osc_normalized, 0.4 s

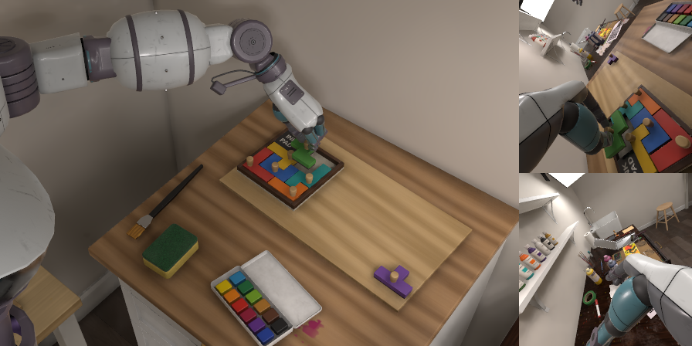R 503 -559 282, 85 -11 -52, -23 -96 -17, 119, tips 21 -14 152, 30 130 154, 6 130 155. L 790 174 84, 31 -5 -95, 9 100 -2, 1, tips 21 -43 153, 24 -73 155, 9 -55 80. Base. Camera -23 -399 1082, 51 44 -74, 65 -76 -1

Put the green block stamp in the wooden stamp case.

[0.000, 0.000, 0.000, 0.000, 0.000, 0.000, -1.00, 0.000, 0.000, 0.000, 0.000, 0.000, 0.000, 0.000, 0.000, 0.000, 0.001, 0.003, -0.053, 0.000, 0.000, 0.000, 1.00, 0.000, 0.000, 0.000, 0.000, 0.000, 0.000, 0.000, 0.000, 0.000, 0.000, 0.000, 0.000]
